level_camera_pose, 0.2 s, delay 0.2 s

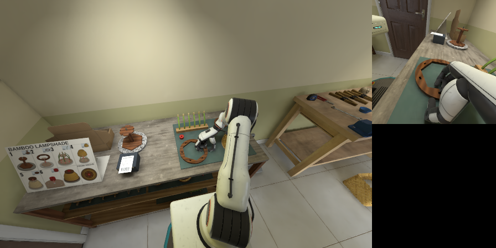R 145 819 518, 0 91 -41, -100 0 0, 24, tips 24 35 154, 24 98 156, 9 62 106, -14 57 94, -30 55 85. Base. Camera 826, 0 71 71, 100 0 0
R536705380500591459400500500024t500500500i500500500m500500500r500500500l500500500 B500500500

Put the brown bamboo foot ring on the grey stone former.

R536705380500591459400500500017t500506500i500496500m500500501r500501500
